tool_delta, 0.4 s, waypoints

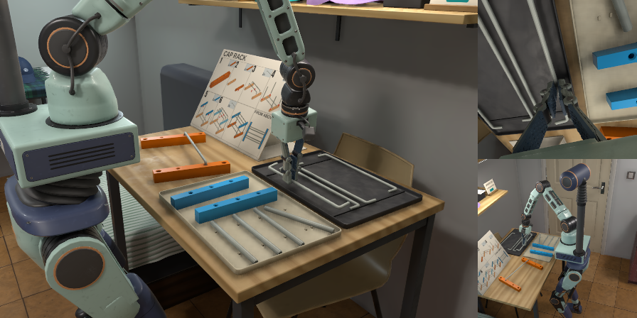R 134 457 1023, 1 98 19, -84 11 -53, 6. Base. Camera 498, 0 37 93, 100 0 0

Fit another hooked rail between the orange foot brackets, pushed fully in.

R483512461489501486494 B500500500
